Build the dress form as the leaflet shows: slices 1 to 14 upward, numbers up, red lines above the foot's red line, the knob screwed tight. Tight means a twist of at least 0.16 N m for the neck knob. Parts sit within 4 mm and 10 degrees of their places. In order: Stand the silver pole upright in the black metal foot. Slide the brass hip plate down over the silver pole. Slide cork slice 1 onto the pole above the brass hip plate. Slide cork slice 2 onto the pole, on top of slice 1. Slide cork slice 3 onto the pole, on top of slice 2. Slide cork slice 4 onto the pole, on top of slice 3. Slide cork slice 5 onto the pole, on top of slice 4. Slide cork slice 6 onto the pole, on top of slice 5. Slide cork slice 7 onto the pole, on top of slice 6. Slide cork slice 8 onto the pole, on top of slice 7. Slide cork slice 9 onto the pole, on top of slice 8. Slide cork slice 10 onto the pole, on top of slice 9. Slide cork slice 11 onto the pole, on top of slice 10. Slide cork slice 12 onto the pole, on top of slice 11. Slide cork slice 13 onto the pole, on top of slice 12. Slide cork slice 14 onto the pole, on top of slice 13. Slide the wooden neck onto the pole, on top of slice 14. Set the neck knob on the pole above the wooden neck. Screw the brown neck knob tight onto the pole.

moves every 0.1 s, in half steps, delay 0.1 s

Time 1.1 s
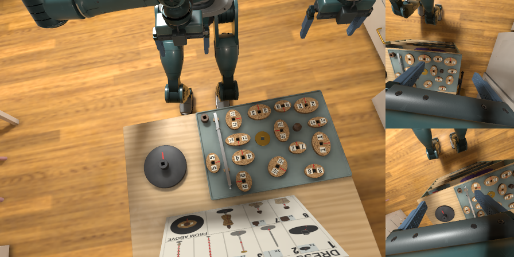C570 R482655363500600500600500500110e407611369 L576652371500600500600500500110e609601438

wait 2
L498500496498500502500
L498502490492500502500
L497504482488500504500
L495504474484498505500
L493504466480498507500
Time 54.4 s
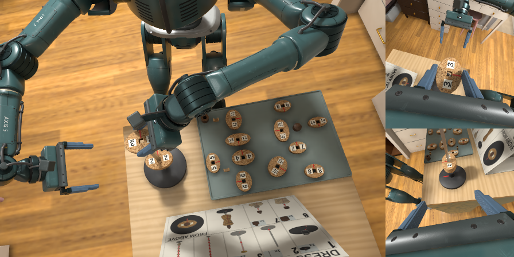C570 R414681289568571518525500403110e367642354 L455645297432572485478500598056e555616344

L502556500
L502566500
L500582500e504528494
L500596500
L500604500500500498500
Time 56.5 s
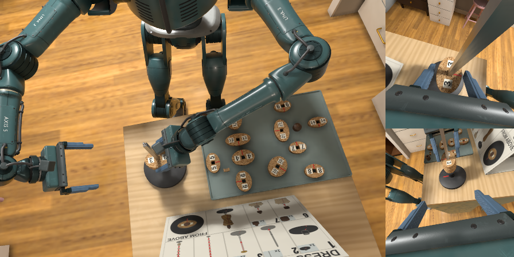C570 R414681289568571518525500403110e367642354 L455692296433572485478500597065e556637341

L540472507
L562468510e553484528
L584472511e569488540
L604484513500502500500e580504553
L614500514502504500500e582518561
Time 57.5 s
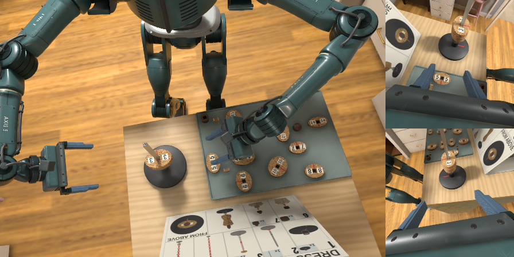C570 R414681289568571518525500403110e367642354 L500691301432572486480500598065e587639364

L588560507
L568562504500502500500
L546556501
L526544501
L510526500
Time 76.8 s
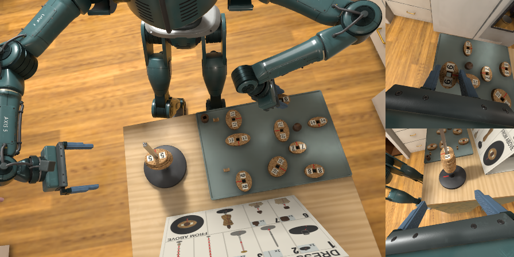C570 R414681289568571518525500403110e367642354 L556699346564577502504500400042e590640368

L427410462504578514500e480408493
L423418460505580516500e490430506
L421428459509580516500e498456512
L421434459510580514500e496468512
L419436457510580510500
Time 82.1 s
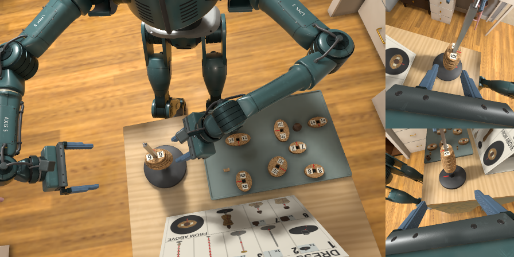C570 R414681289568571518525500403110e367643354 L476677300435574485478500598052e573642351

L624518516502502494500e566502568
L622522516502502494500e558496568
L620528516500504494500
L622534514502504494500
L620534512502502494500
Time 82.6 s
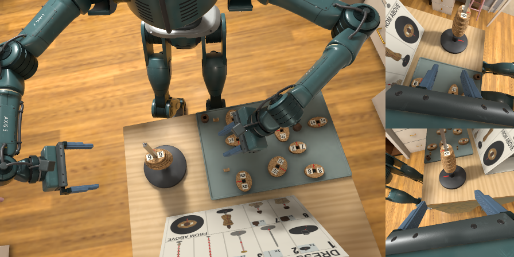C570 R414681289568571518525500403110e367642354 L509682304438577487480501598052e591643369

L618538514502502494500
L618542514500502494500
L618544514500502494500
L614548514502502494500
L610554512502502494500
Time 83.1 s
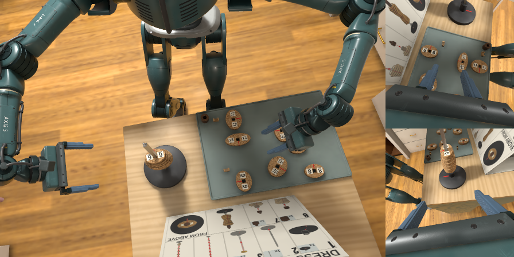C570 R414681289568571518525500403110e367642354 L542693307442580488482501598052e599644384

L600556509500502494500
L584554509500502494500
L560546508
L534538503
L516526501500500498500
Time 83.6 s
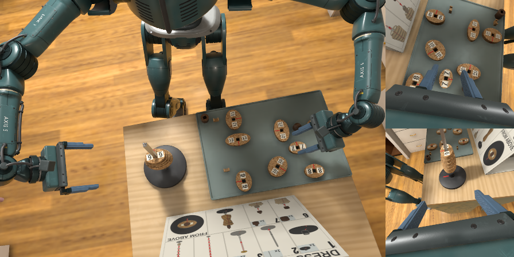C570 R414681289568571518525500403110e367642354 L566707310445583490483501599052e600646389

L506512500
hold
hold
hold
L498522500
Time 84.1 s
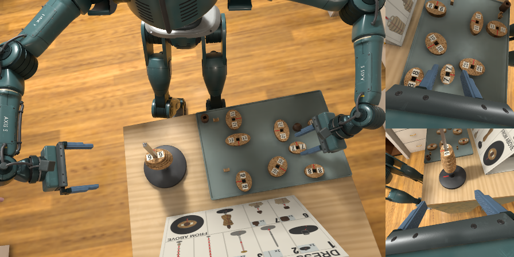C570 R414681289568571518525500403110e367642354 L568710310446583490483501599052e600647388

L498544500
L500552500e494508486
L500544500
L500524500
hold
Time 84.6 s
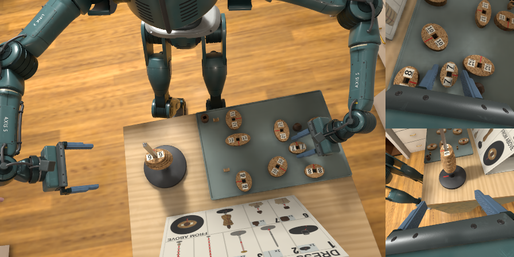C570 R414681289568571518525500403110e367642354 L568721310446583490484501599052e599649386

L500500500
hold
L500500500500500500483
hold
hold
hold
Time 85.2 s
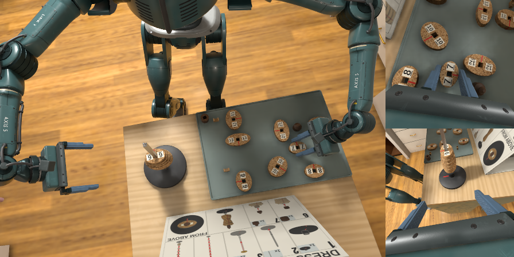C570 R414681289568571518525500403110e367642354 L568721310446583490483501599040e599649386

L500496500
L498480500500500500493
L494456498500500500504
L482428497
L468408497
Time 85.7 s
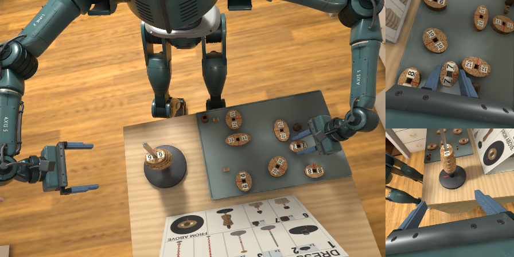C570 R414681289568571518525500403110e367642354 L567714310446583490483501599040e599648387

L450396494
L432392490500498500500
L418396489
L410402489
L404408487502498502500
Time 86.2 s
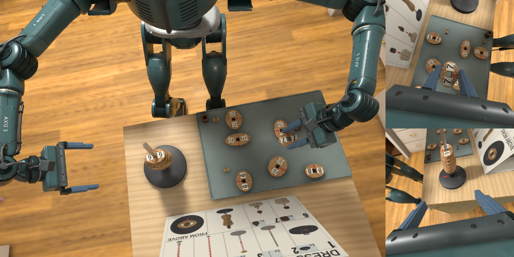C570 R414681289568571518525500403110e367642354 L550687308446584489483501598040e600643387

Re500500498 L400414487e480478449
L394418487
L390422486
L388430484500498500500
L386434484
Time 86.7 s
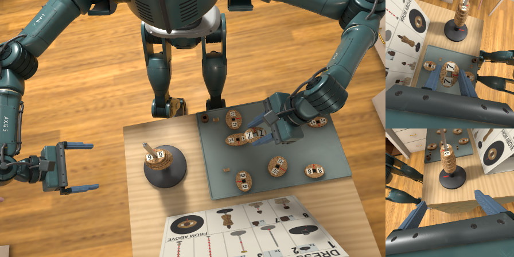C570 R414681289568571518525500403110e367642354 L522664305446583490482500598040e593637373

L382438484
L380444484498498502500e436462434
L378450484498496502500
L376456484
L372466484
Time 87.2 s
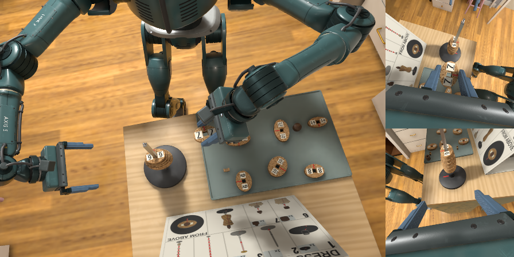C570 R414681289568571518525500403110e367642354 L490649301446583489480500598040e576628354

L374476484
L386488484500498500500
L402500487
L428508490
L454512493
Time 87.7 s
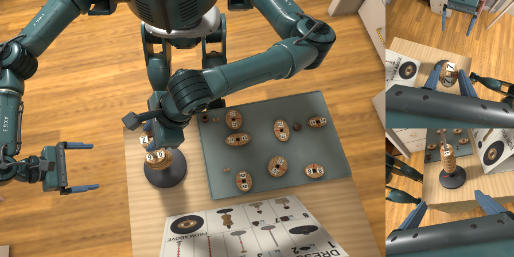C570 R414681289568571518525500403110e367642354 L459645297446583489479499598040e551622341

L478508497
hold
hold
hold
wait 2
L500518500
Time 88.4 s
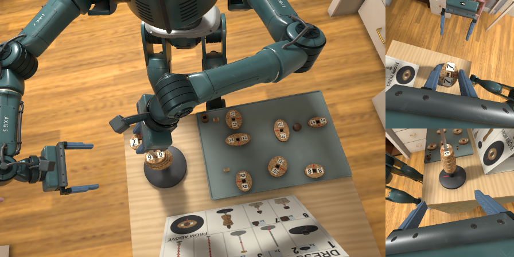C570 R414681289568571518525500403110e367642354 L455646297446583489479499598040e546622339

L500538500e510512500
L502554500
L502564500
L500582500
L500596498
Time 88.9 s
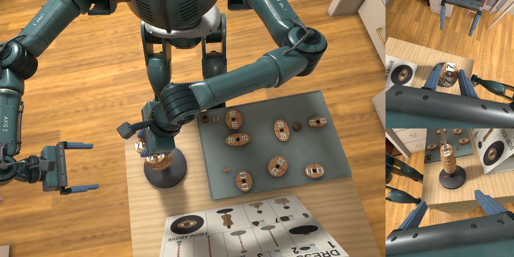C570 R414681289568571518525500403110e367642354 L455657297446583489479499598040e549627339

L500592500
L500580502
L500558500
L500540500
L500520500
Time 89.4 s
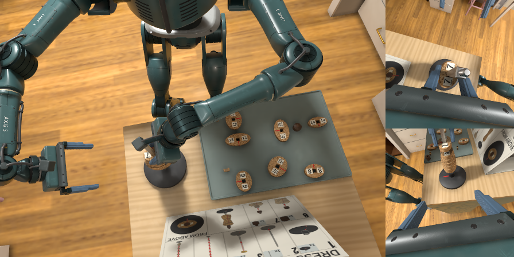C570 R414681289568571518525500403110e367642354 L455679297446583489479499598040e550638339

hold
L500500500500498500500
hold
hold
L500502500500500500516
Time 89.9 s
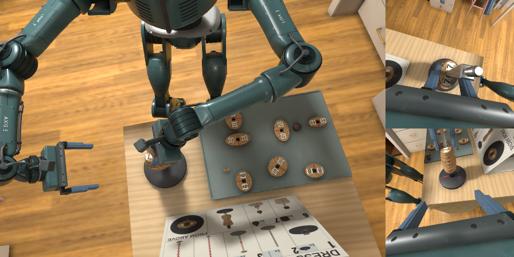C570 R414681289568571518525500403110e367642354 L455681297446583488478500598040e551639339

hold
L500500500
hold
L502496500
L516486501
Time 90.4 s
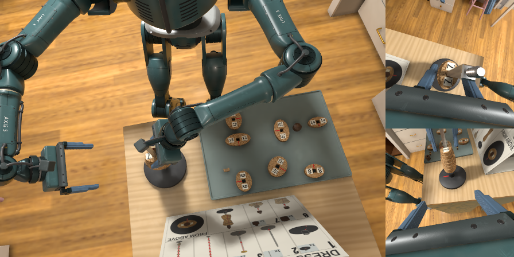C570 R414681289568571518525500403110e367642354 L455681297446583488478500598056e551639339

L534472503
L564468504
L592472503500502500500
L616484500500504500500
Re500498500 L628496498500504500500e584502553
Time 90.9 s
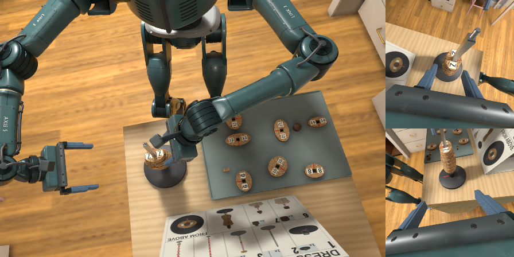C570 R414681289568571518525500403110e367642354 L468675297446583488478500598056e561637343

L632510496500504500500
L632516494500504500500
L632524494502504500500
L630528492502504498500
L630534492500506498500
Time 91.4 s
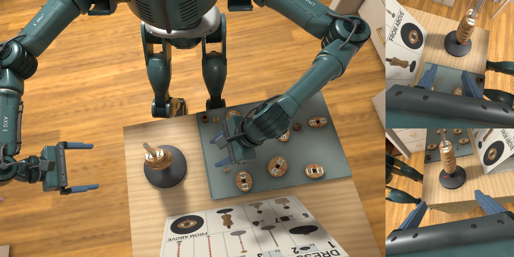C570 R414681289568571518525500403110e367642354 L504677296445583489482500598056e582640358

L628536492
L628540492500504500500e527506535
L626544492500506500500
L624544492
L624550492500504498500
